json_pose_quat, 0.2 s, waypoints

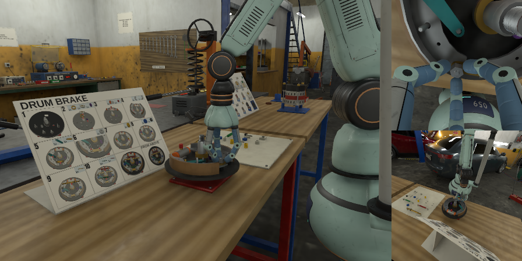R 308 117 88, 0 0 -100, -33 -94 0, 21, tips 0 -18 146, 15 9 147, -16 9 147. Base. Camera -9 787 355, 49 -83 -25, -86 -51 -1
{"arm": {"position": [0.308, 0.117, 0.088], "rotation": [0.000, 0.986, -0.167, 0.001], "gripper": 0.021, "thumb": [0.000, -0.018, 0.146], "index": [0.015, 0.009, 0.147], "middle": [-0.016, 0.009, 0.147]}, "base": [0.000, 0.000, 0.000]}

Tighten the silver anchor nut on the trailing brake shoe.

{"arm": {"position": [0.308, 0.117, 0.094], "rotation": [0.003, 0.956, 0.294, 0.001], "index": [0.016, 0.009, 0.147]}}
